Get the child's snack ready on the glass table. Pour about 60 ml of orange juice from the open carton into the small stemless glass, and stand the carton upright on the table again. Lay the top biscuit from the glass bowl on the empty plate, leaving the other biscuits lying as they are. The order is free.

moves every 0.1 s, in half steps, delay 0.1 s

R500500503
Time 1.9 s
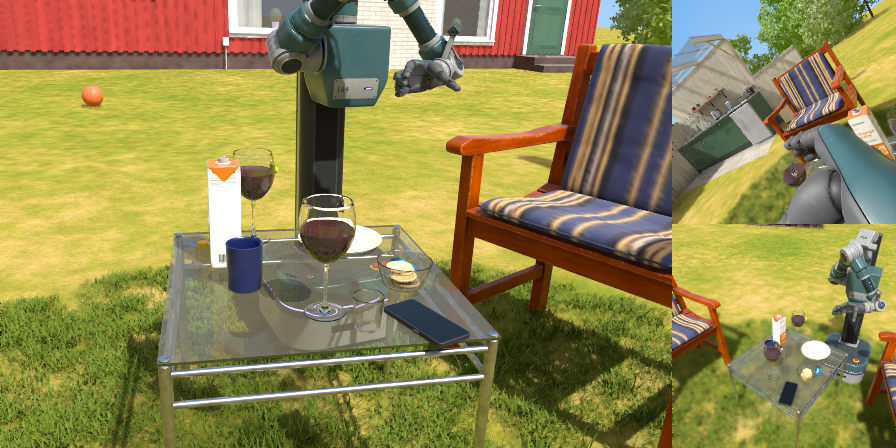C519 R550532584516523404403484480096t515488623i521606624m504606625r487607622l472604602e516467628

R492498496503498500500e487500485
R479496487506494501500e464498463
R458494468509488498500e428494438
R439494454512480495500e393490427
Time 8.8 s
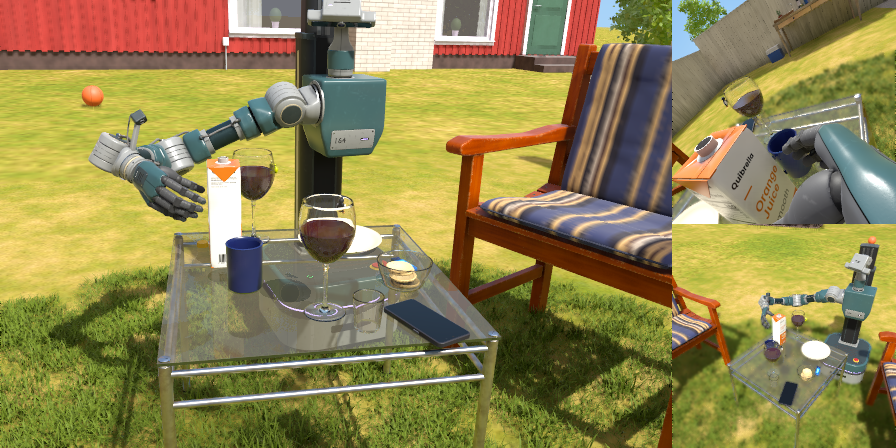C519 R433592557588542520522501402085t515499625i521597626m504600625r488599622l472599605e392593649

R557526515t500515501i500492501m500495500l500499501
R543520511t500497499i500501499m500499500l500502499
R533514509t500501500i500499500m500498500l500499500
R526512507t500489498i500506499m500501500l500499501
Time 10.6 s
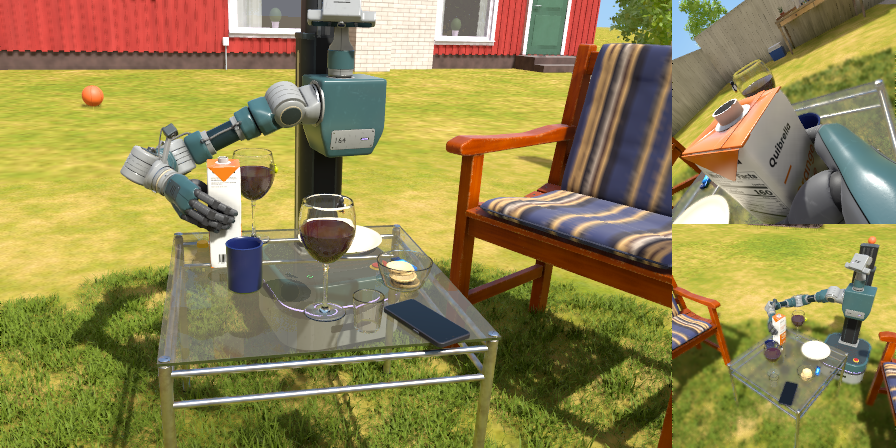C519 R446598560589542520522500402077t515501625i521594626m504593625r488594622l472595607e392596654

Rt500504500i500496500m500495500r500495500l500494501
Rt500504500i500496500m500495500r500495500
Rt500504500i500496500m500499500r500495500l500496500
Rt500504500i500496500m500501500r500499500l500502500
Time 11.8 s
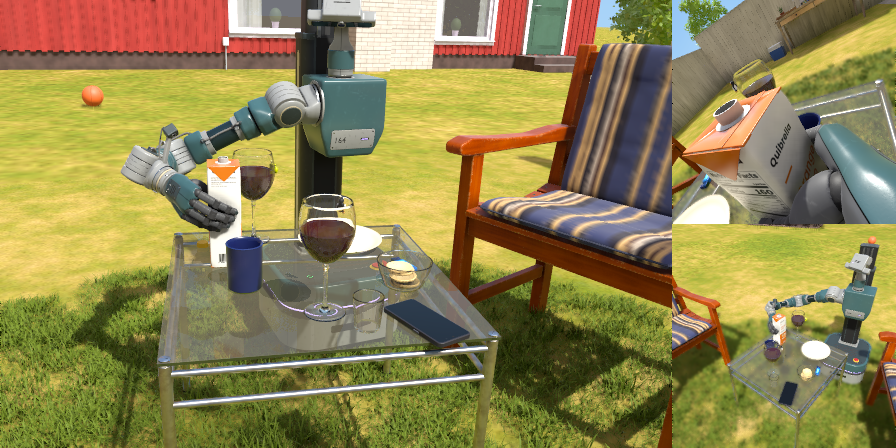C519 R446598560589542520522500402061t515509624i521585625m504586625r487586622l473587609e392596654

R501458502t503527496
R501458502498498501500
R498464501
R498472501e499496493
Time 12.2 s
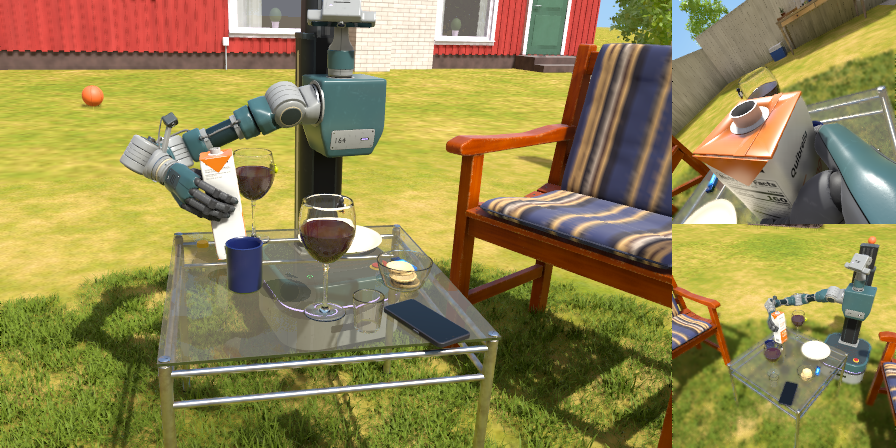C519 R446592560588542520522500403060t513510624i521584625m503586625r487586622l473586609e391593653

hold
hold
Rt505527496i499486499l500499500
hold
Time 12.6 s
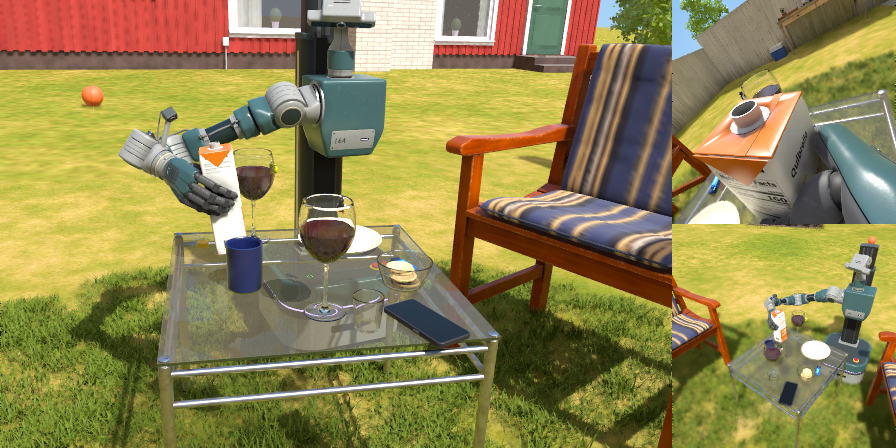C519 R446590560588542520522500403060t513510624i521584625m503586625r487586622l473586609e391593652

R503490500502502499500
R507482499504506499500
R515468496510510500500
R525458490517512502500r501496500l500499500e484454490
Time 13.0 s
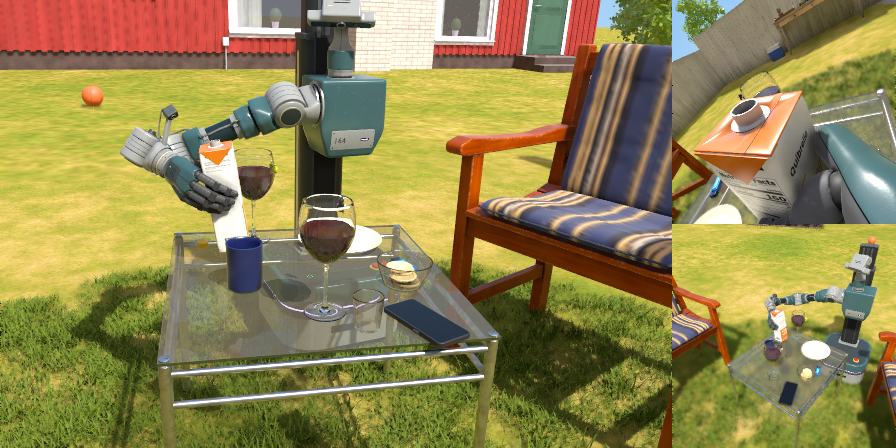C519 R447588559589541519520502402060t515509624i521584625m503585625r487585622l473585609e391592652

R540448480524514501500e481434480
R555440475528518500500e484428469
R564436470530522499500
R571436470531524500500
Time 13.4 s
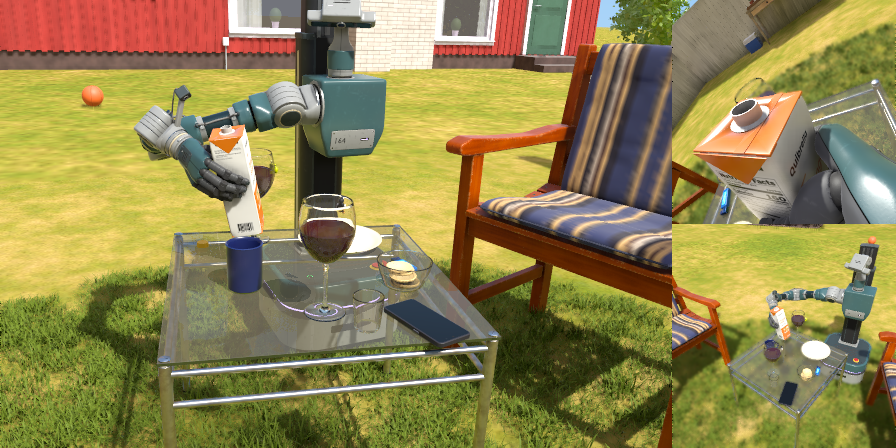C519 R456578555591538516509520402060t515509624i521584625m503585625r488585622l473585609e388581648

R576436466530526501500
R583438462530526501500l499498500
R586440460528526503500
R591442459528528503500
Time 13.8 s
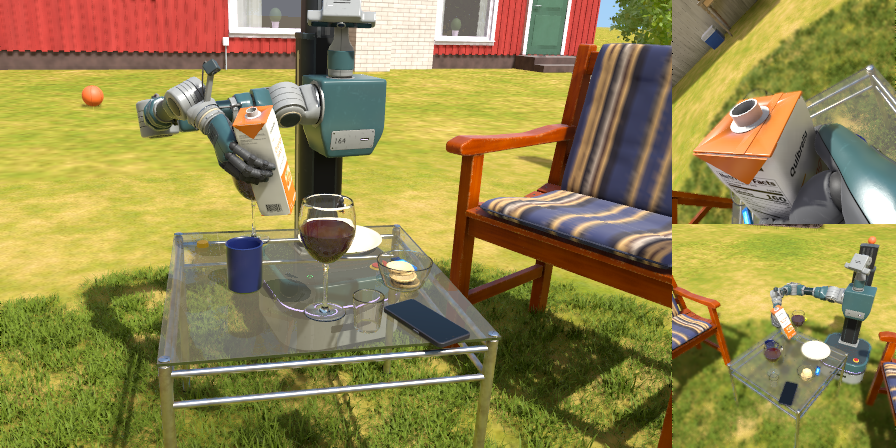C519 R472566547593537508492539408060t514510624i521584625m503585625r488585622l473584609e388564637

R589448457525530502500
R591452456525532502500r500496499l500497501
R588460456524532501500
R585466455524532501500
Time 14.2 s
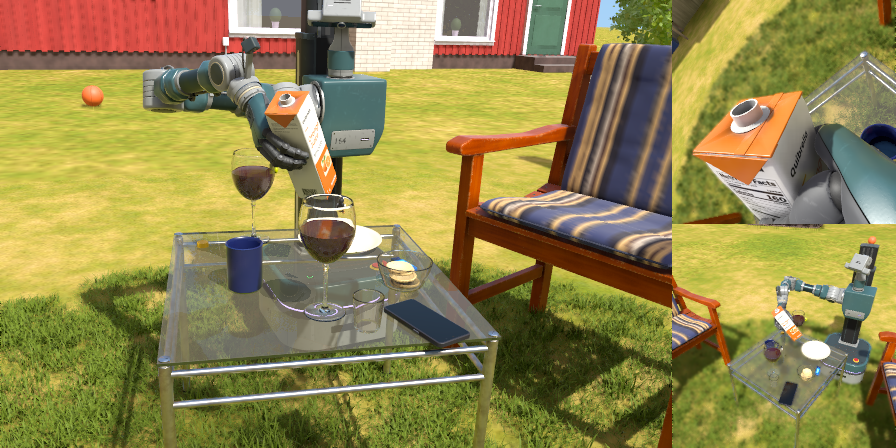C519 R490557537592539496473554420060t514510624i521584625m503585625r487585622l472584609e397546623

R581474456521534501500r500495500l500499500
R581478456518536500500
R580486455516536500500
R575492453516536500500e596438457
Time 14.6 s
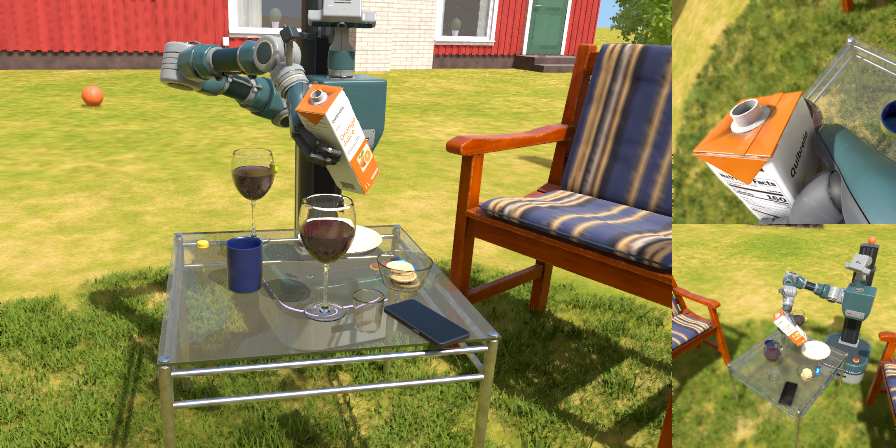C519 R507553527589541480456564437060t514510624i521584625m503585625r487585622l473584609e413530611

R573500453513538500500
R568504454510540502500
R564514452507540502500e603488459
R560518450506540501500
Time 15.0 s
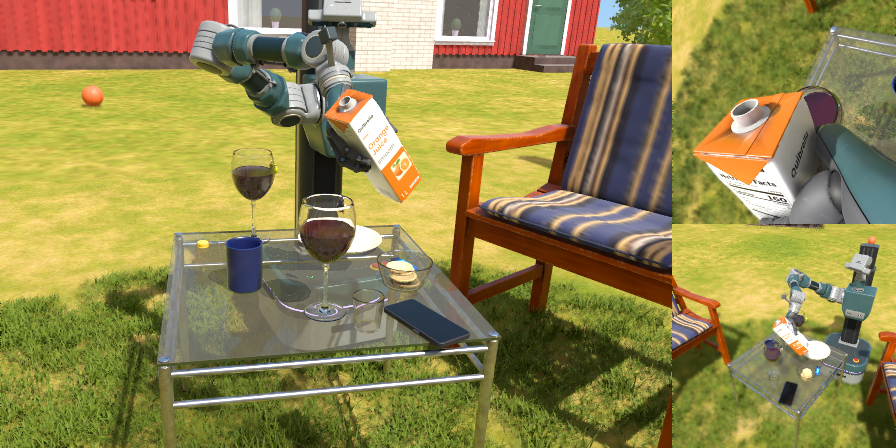C519 R521554516580544460441567456060t514510624i521584625m503585625r487585622l473584609e433519602

R556528451503538500500
R554530453497538500500
R547536453496538501500
R543544451493540501500e601542471
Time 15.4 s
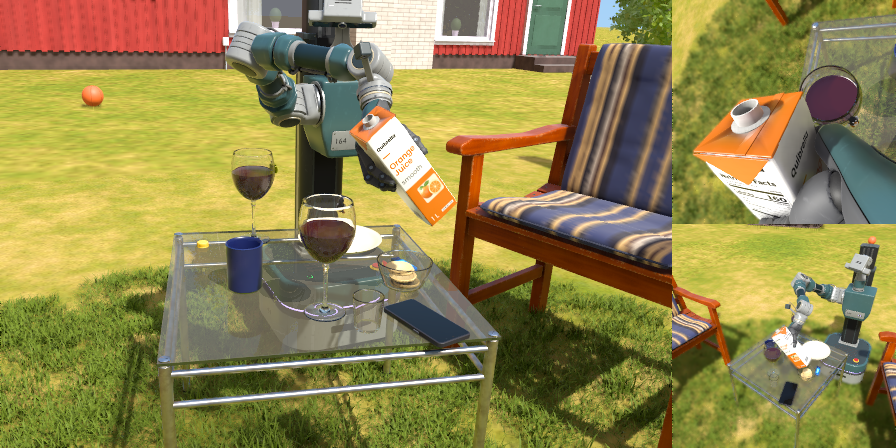C519 R532561504567545441431567473060t514510624i521584625m503585625r487585622l473584609e454518596

R537550451490538500500e598554474
R533558452489538499500e601558481
R527558451485536497500e599564488
R524562454482534497500e595586489
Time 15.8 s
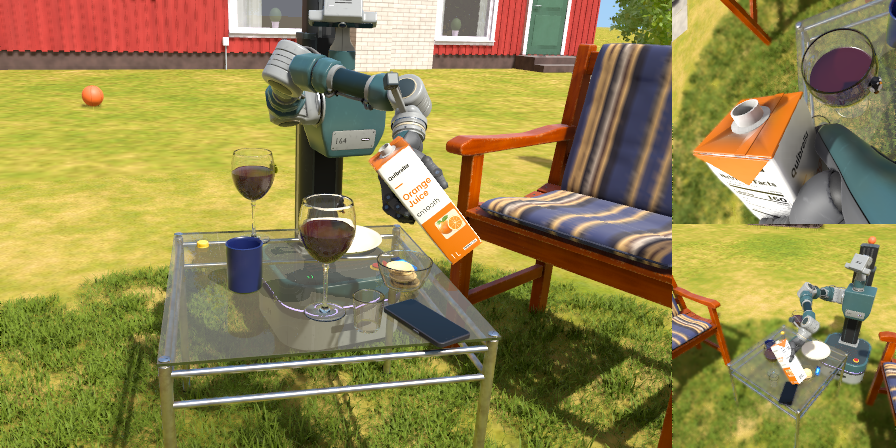C519 R539572493548541422425565488060t514510624i521584625m503585625r487585622l473584609e475527591

R517570455478532495500e585604492
R511576454475528492500
R505572459474520485500t506527496i499486499m501491499l500498500
R504558471475510476500
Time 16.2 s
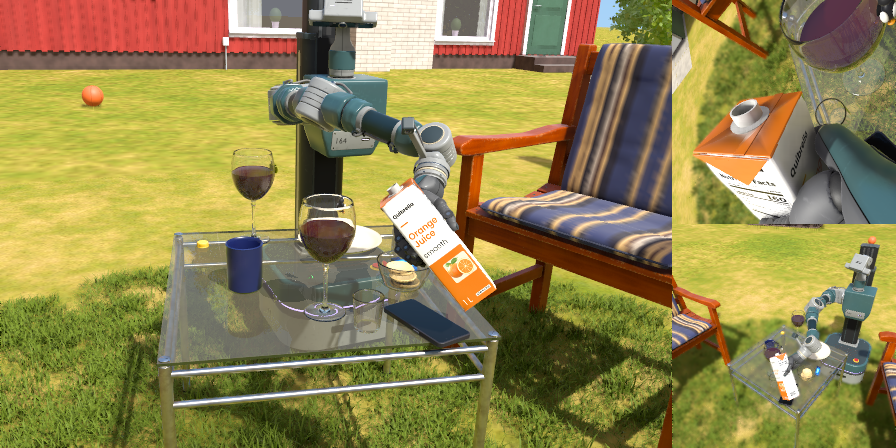C519 R542587482531526409425566493060t514510624i521584625m503585625r487585622l473584609e493546590

R504538483479502471500
R506524492486500470500e485534494
R507514496491500474500e485526494
R506512501493500479500e492518496
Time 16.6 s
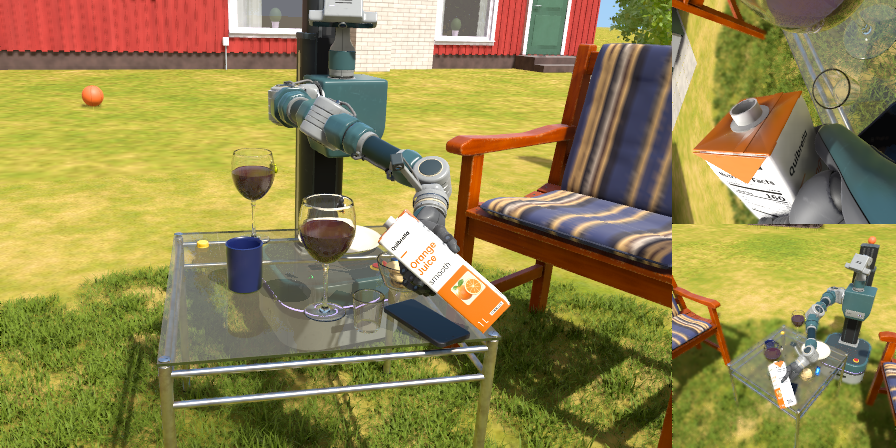C519 R544595478532508406439578486060t515510624i520584625m504585625r487585622l473584609e496556590

R504502502494500487500t504527496l499497501
R501500504
hold
R500494503500500497500l500499500
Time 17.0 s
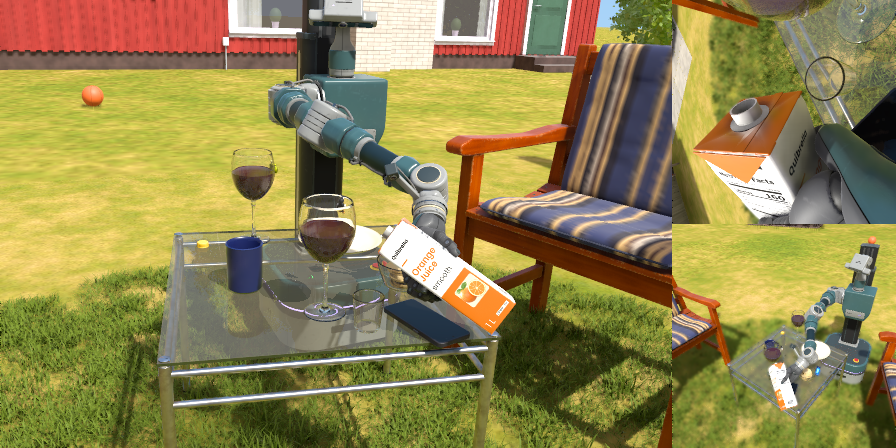C519 R544597478532503405444581484060t515510624i520584625m504585625r487585622l472584609e495558589

R500494503
R500502503498498491500
R501514502493498482500
R503520500488500476500
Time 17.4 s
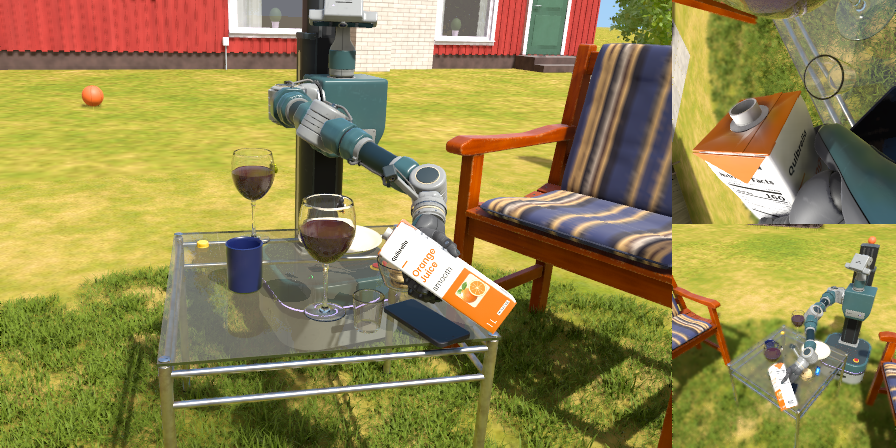C519 R544597478533501406447583483060t515510624i520584625m504585625r487585622l472584609e494558589

R503522500487500475500
R503518500488500476500
R501518502492500478500
R504514502495500481500
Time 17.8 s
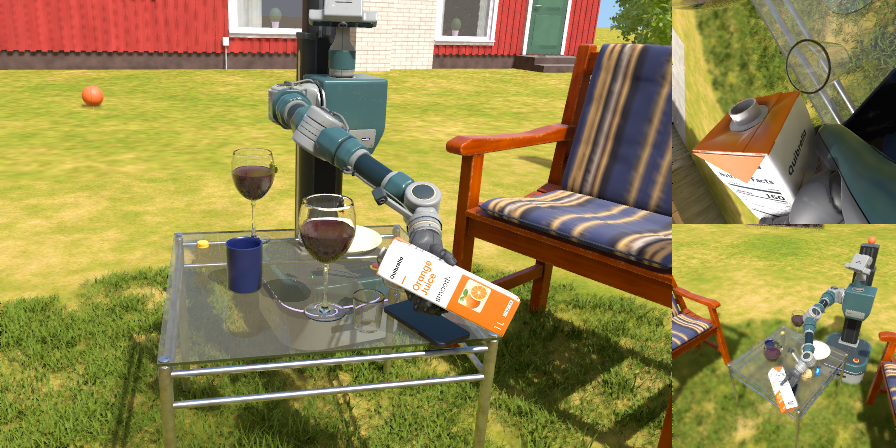C519 R545602477532488406461589476060t515510624i520584625m504585625r487585622l472584609e492561588

R501508502494498484500t502528496i500484499m501490499r501496500l500497500
R501506502495498488500
R500502503497500490500
hold
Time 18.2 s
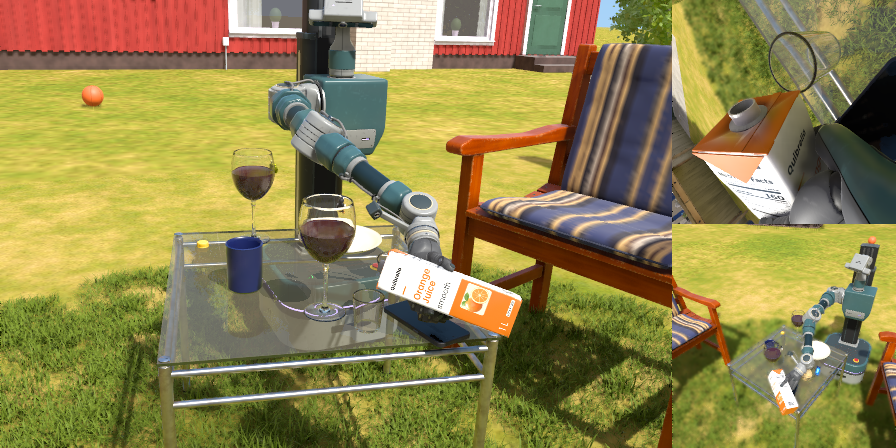C519 R545605477531483407470591473060t515510624i521584625m504586625r488585622l473584609e491564588

hold
hold
hold
hold
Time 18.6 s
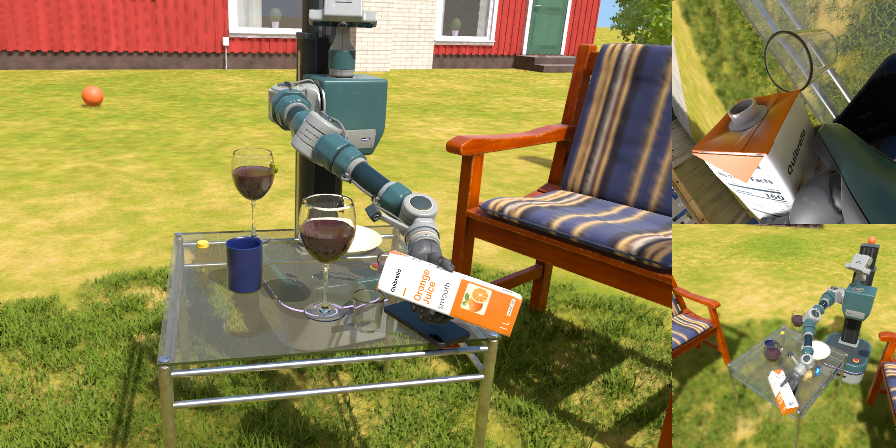C519 R546605477531482407471592472060t515510624i521584625m504586625r488585622l473584609e491564588

R498492504
hold
hold
hold
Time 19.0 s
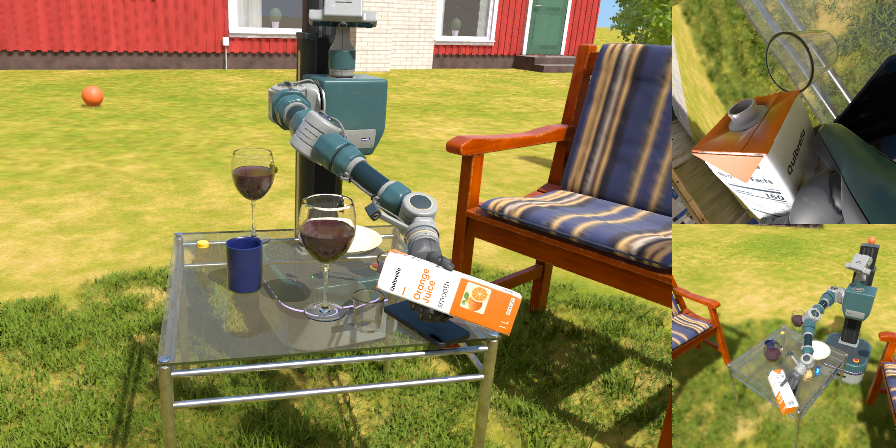C519 R545605477531482407471592472060t515510624i521584625m504586625r488585622l473584609e491564588

hold
hold
hold
hold
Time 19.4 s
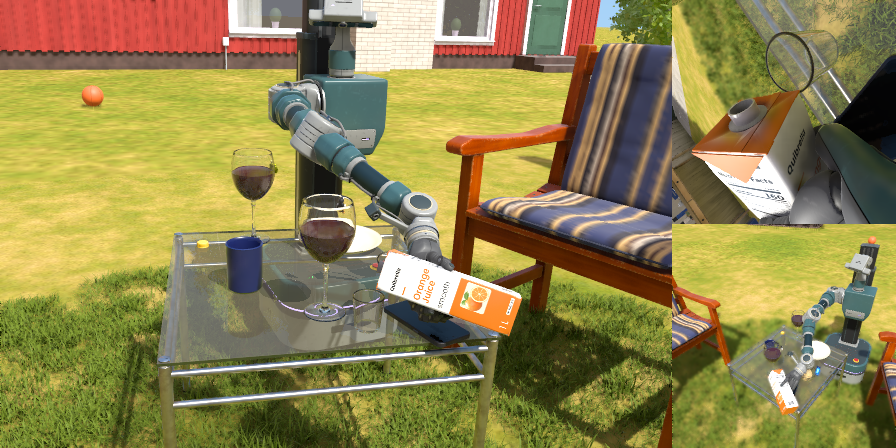C519 R545605477531482407471592472060t515510624i521584625m504586625r488585622l473584609e491564588

hold
hold
R500494503499500496500
R500494503498500491500
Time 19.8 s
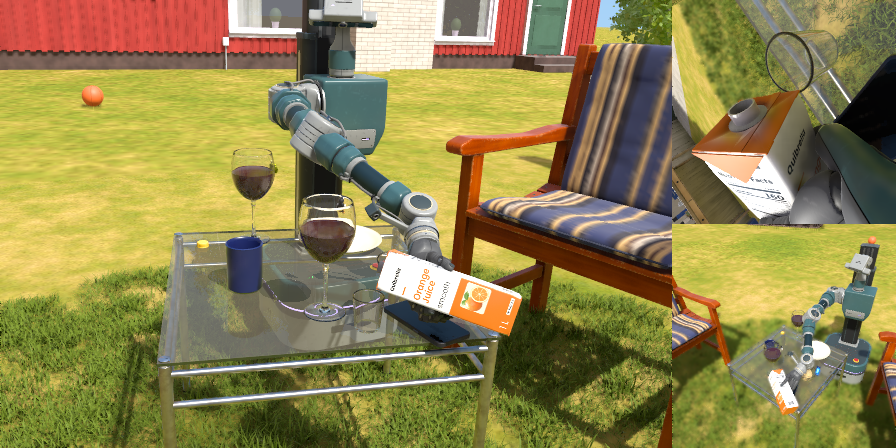C519 R545605478531482407471592472060t515510624i521584625m504586625r488585622l473584609e491564588

hold
R500494503498500494500
hold
hold
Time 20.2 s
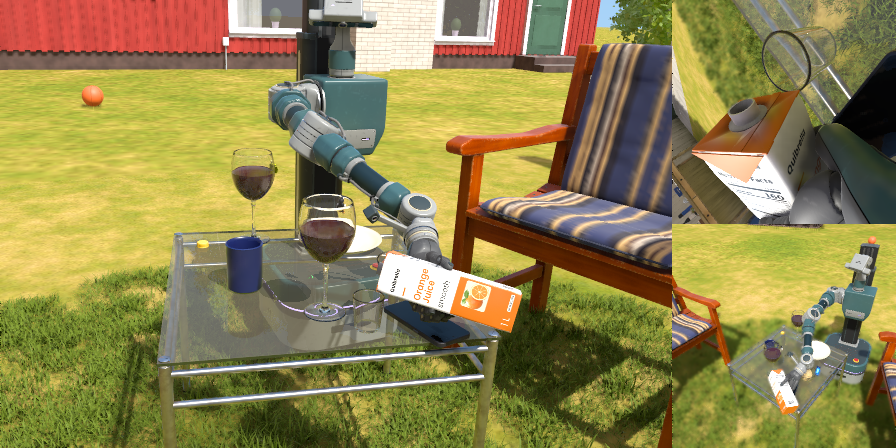C519 R545604477530479407475592471060t515510624i521584625m504586625r488585622l473584609e490564588

hold
hold
hold
hold
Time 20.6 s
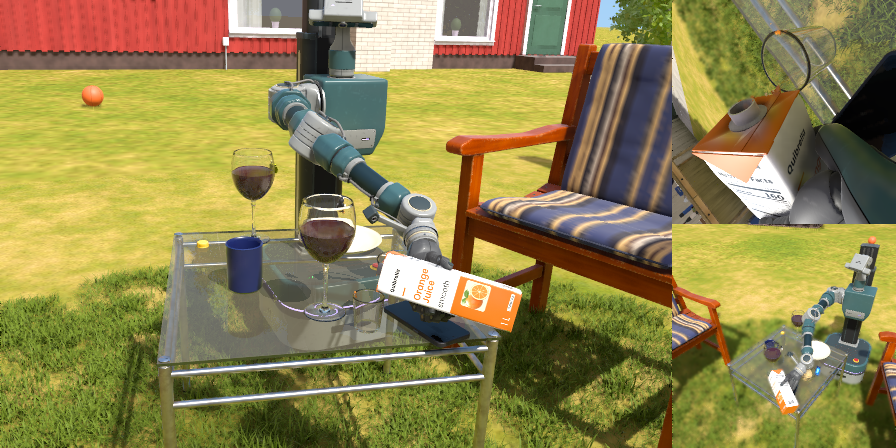C519 R545604477530479407475592471060t515510624i521584625m504586625r488585622l473584609e490564588

hold
hold
hold
R500492503499500496500
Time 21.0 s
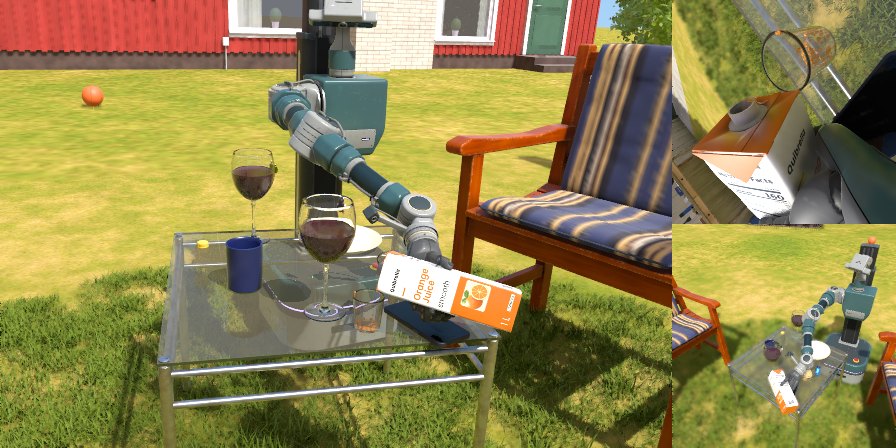C519 R545604477530479407475592471060t515510624i521584625m504586625r488585622l473584609e490564588

R500490503498500494500
R500490503498500494500
R500492503499500496500
hold
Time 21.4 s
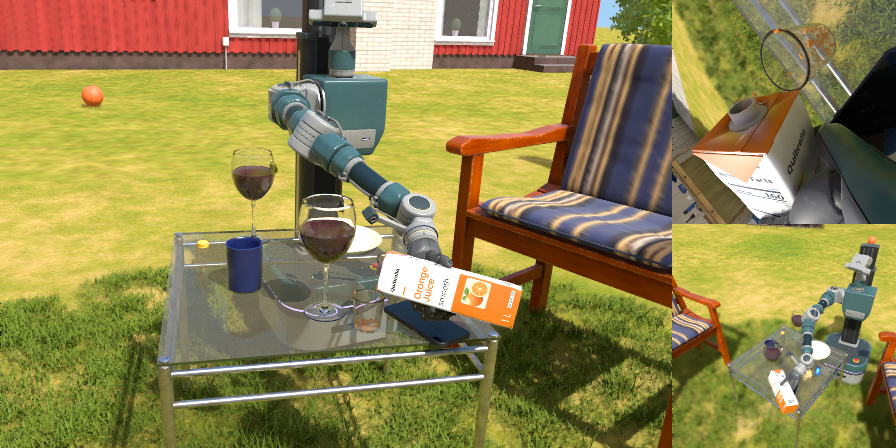C519 R545604478529477407478593470060t515510624i521584625m504586625r488585622l473584609e490564588

hold
hold
hold
hold
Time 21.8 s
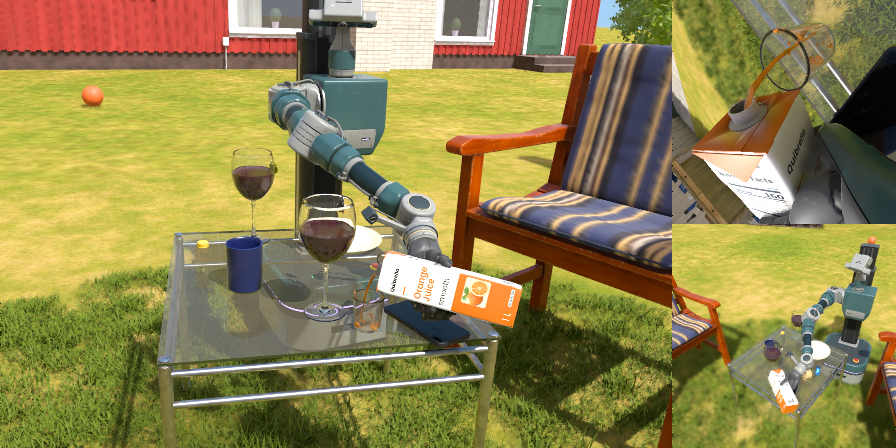C519 R545603477529477407478593470060t515510625i521584625m504586625r488585622l473584609e489564588

hold
hold
hold
hold
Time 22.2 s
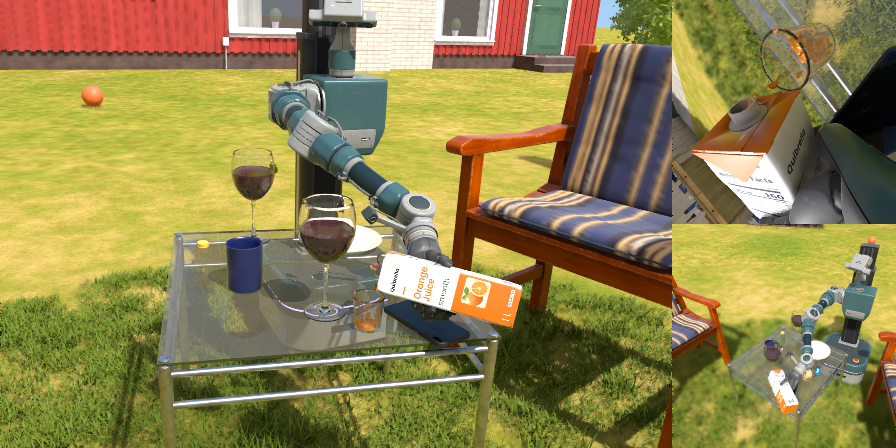C519 R545603477529477407478593470060t515510625i521584625m504586625r488585622l473584609e489564588

hold
hold
hold
hold
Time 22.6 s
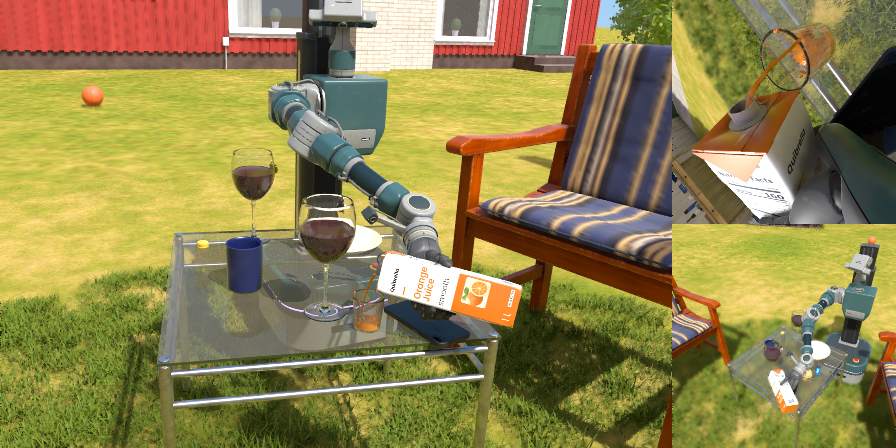C519 R545603477529477407478593470060t515510625i521584625m504586625r488585622l473584609e489564588

hold
hold
hold
hold
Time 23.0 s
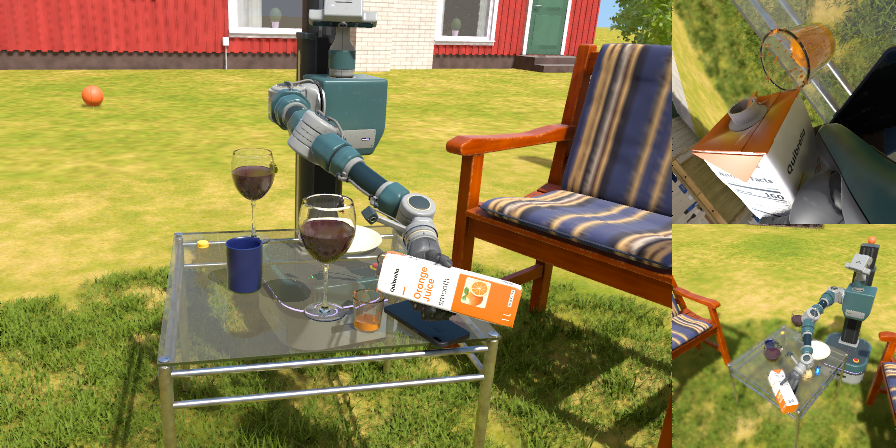C519 R545603477529477407478593470060t515510625i521584625m504586625r488585622l473584609e489564588

hold
hold
hold
hold
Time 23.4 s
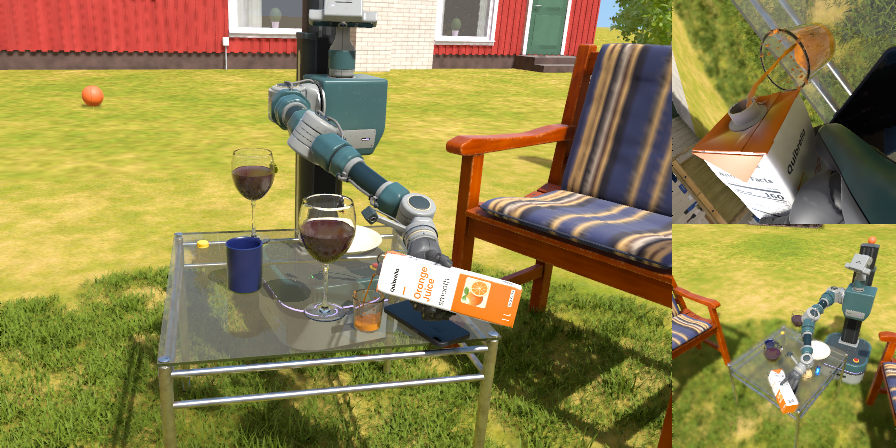C519 R545603477529477407478593470060t515510625i521584625m504586625r488585622l473584609e489564588

hold
hold
hold
hold
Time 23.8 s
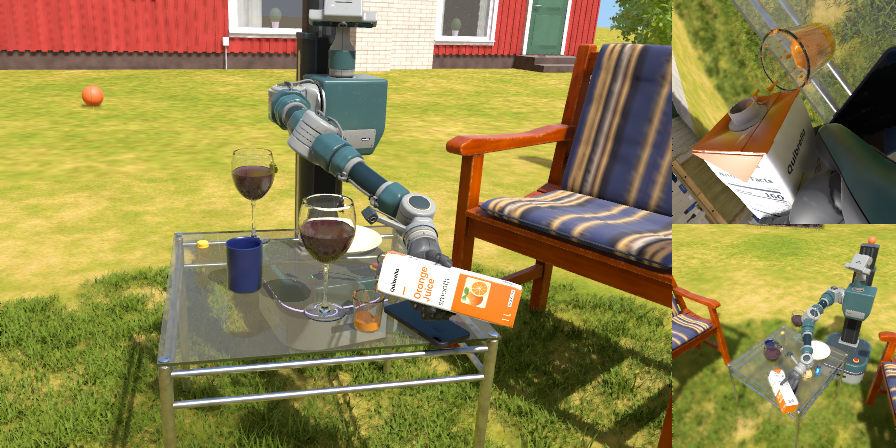C519 R545603477529477407478593470060t515510625i521584625m504586625r488585622l473584609e489564588

hold
hold
R500494503
R500494503500500497500
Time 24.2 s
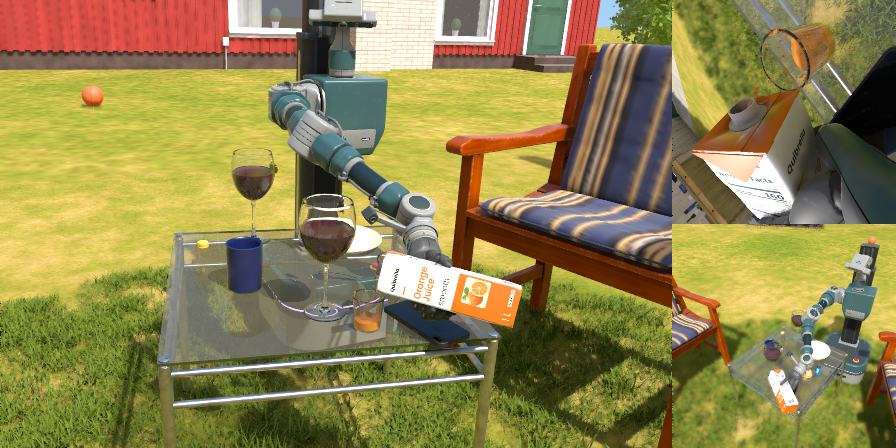C519 R545603477529477407478593470060t515510625i521584625m504586625r488585622l473584609e489564588

hold
R500494503
R500494503499500498500
hold
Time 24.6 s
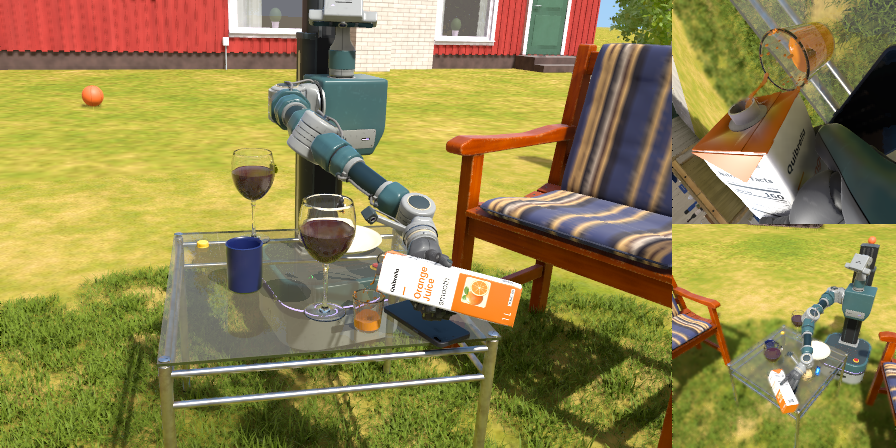C519 R545603478529477407479593470060t515510625i521585625m504586625r488585622l473584609e489564588

R500494503
hold
hold
hold
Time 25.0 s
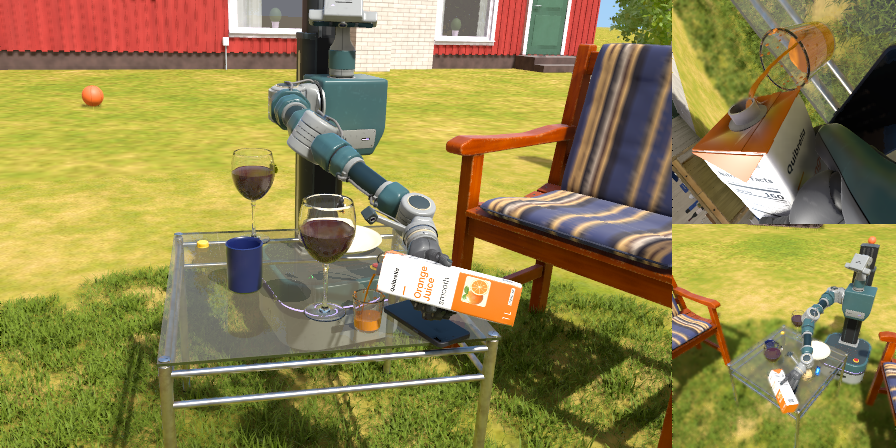C519 R545603478529476407479593470060t515510625i521585625m504586625r488585622l473584609e489564588

hold
hold
hold
hold
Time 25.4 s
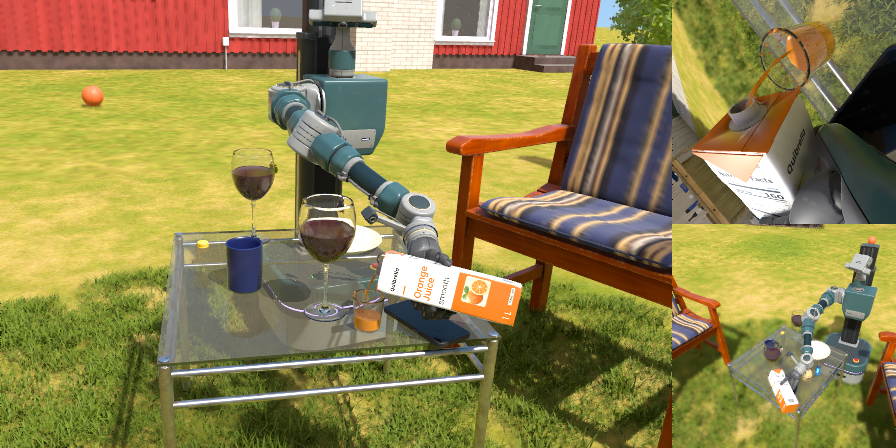C519 R545603478529476407479593470060t515510625i521585625m504586625r488585622l473584609e489564588

hold
hold
R500494503499500496500
R500492503
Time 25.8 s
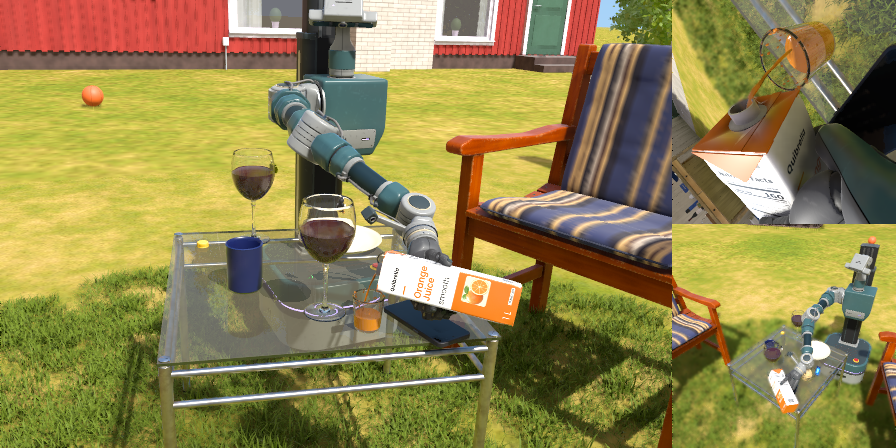C519 R545603477529476407479593470060t515510625i521585625m504586625r488585622l473584609e489564588

hold
R500494503499500498500r500497500l500496501
hold
hold
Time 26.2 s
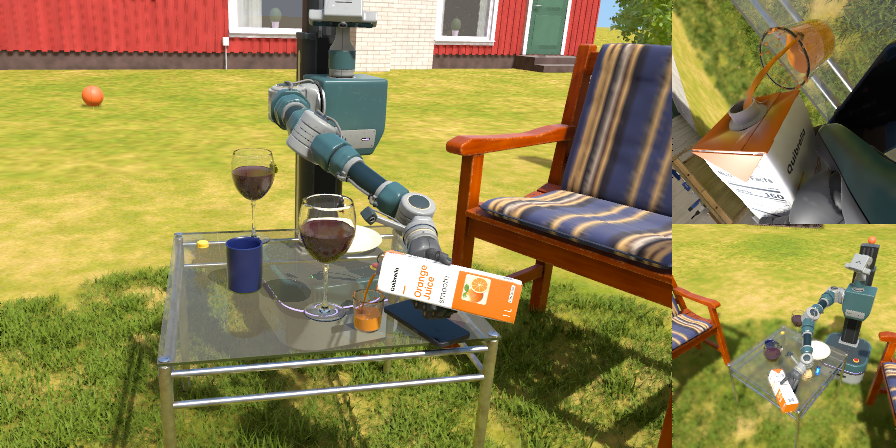C519 R545603478528475407481593469060t515510625i521585625m504585625r488585622l473584609e489564588

hold
Rl500498500
hold
hold
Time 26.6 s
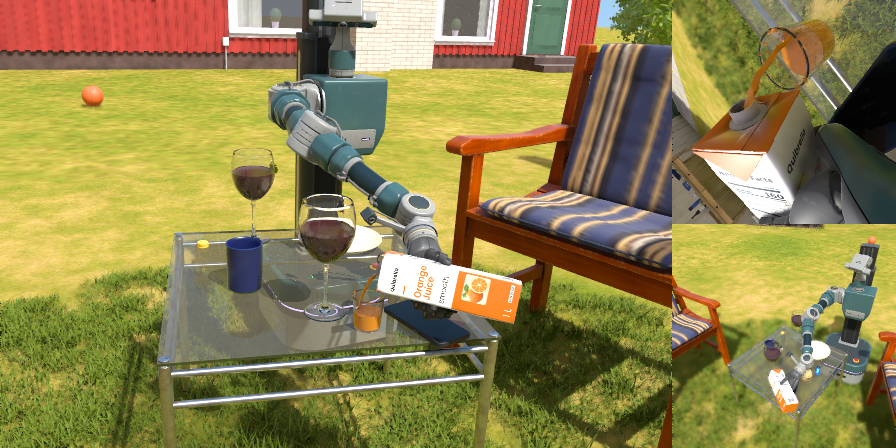C519 R545603478528475407481593469060t515510625i521585625m504586625r488585622l473584609e489564588

hold
hold
hold
hold
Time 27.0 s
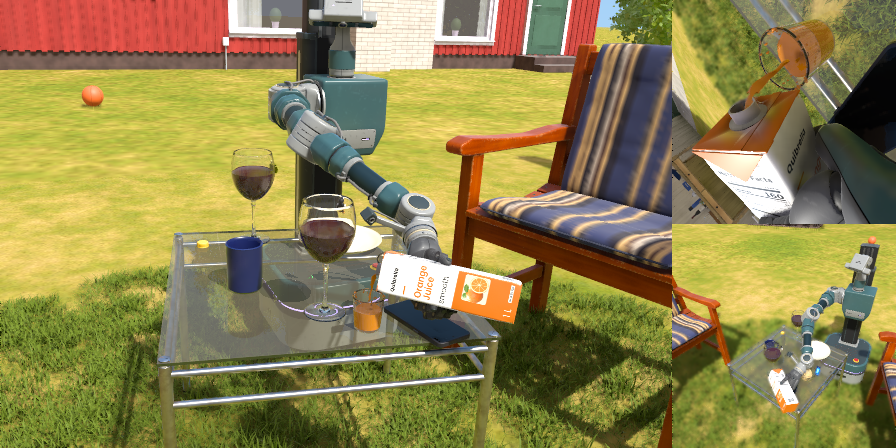C519 R545603478528475407481593469060t515510625i521585625m504586625r488585622l473584609e489564588

R500502503505500512500
R498504504509500524500
R497492505510500531500
R497472505510500531500
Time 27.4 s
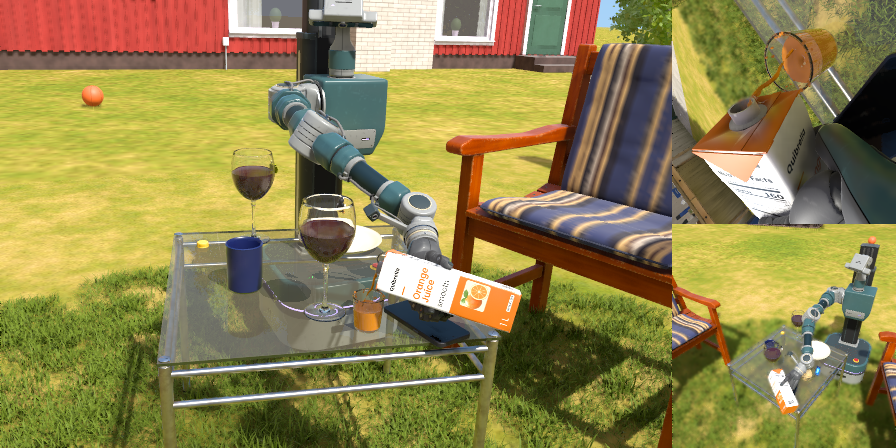C519 R545604478531482407471592473060t515510625i521585625m504586625r488586622l473584609e490564588

R497468505510500528500
R497474505508500519500
R497484503503500510500
hold
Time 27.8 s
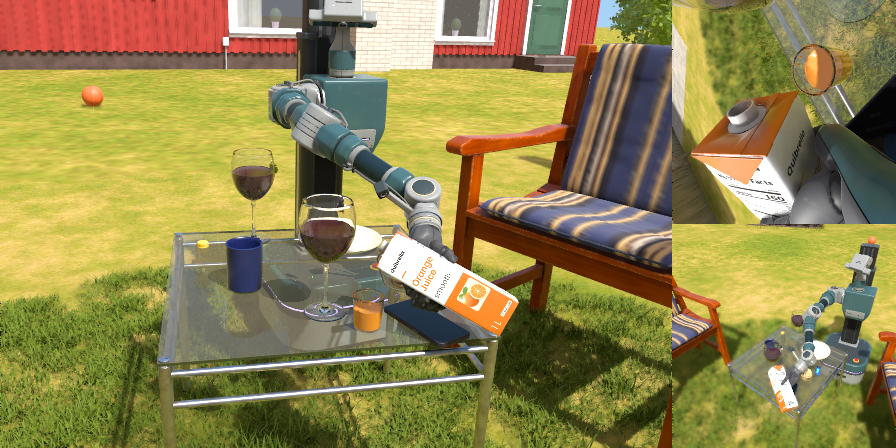C519 R545600478533493406456587478060t514510624i521584625m504586625r488586622l473584609e491560588

hold
hold
hold
hold
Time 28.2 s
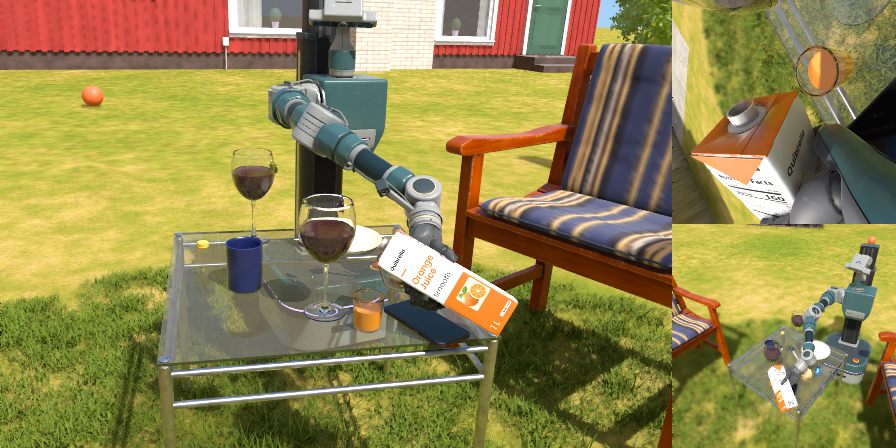C519 R544600478533494406454586478060t514510624i521584625m504586625r488586622l473585609e492559588

hold
hold
hold
hold
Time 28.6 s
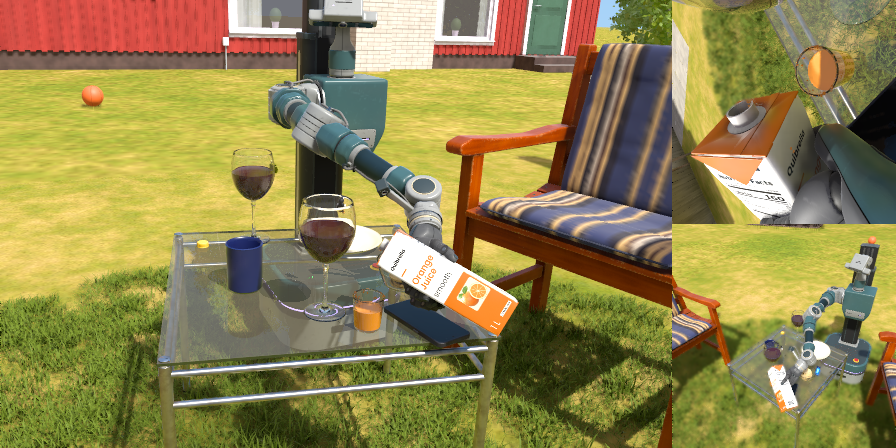C519 R544600478533494406454586478060t514510624i521584625m504586625r488586622l473585609e492559588

hold
hold
hold
R498490504503500503500
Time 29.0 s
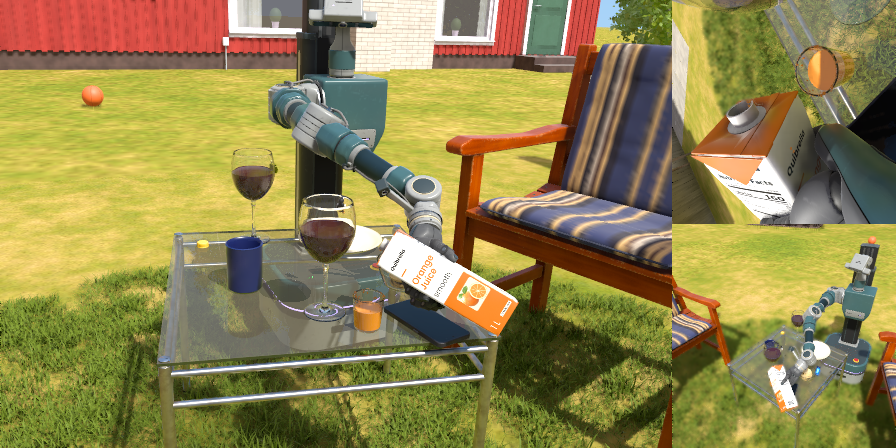C519 R544600478533493406454586478060t514510624i521584625m504586625r488586622l473585609e492559588

R497486505505500509500
R492476506507500518500
R489472506508500525500
R488468507510500531500
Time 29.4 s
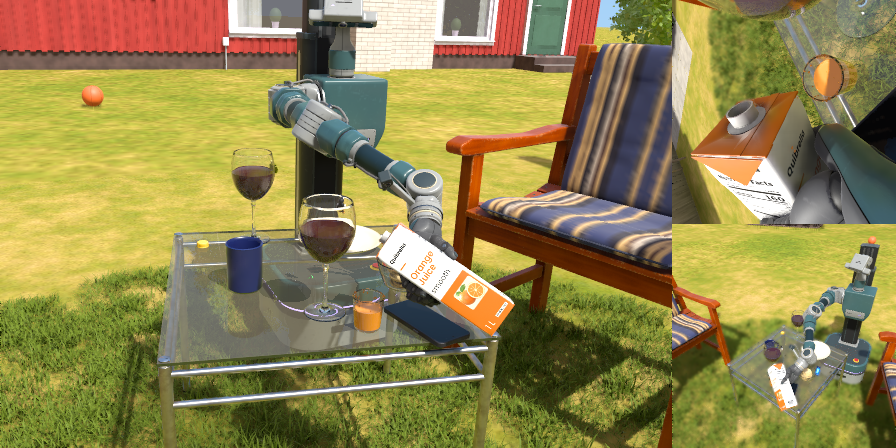C519 R543597478534500406446582481060t513510624i521584625m504586625r488586622l473585608e492558588

R486466511512498534500
R492446528514492530500e478462495
R496426545516482526500
R499414558515474521500
